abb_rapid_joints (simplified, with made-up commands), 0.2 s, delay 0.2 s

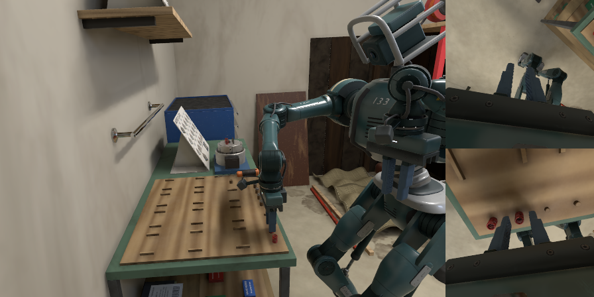R joints 86 -3 -103 70 -89 77 -101, 460 78 38, -1 -1 -100, -11 -99 1, 32. L joints 97 86 -68 126 109 -113 61, 298 361 266, -1 0 -100, 30 -95 -1, 21. Torso joints 326. Base. Camera 703 823 536, -13 -94 -30, -99 16 -5
T_ROB_R: MoveAbsJ [85.7,-2.9,-102.6,69.6,-89.1,77.5,-101.1], v10, fine, tool0;
T_ROB_R: g_MoveTo 32.0;
T_ROB_L: MoveAbsJ [97.2,86.2,-68.3,126.2,108.6,-113.1,61.4], v10, fine, tool0;
T_ROB_L: g_MoveTo 21.0;
Set_torso [325.6];
Set_base [0.0,0.0,0.0];

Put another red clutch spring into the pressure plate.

T_ROB_R: MoveAbsJ [85.5,-3.0,-102.8,69.4,-89.4,77.2,-101.1], v10, fine, tool0;
T_ROB_R: g_MoveTo 10.0;
Set_base [0.1,-0.1,0.0];
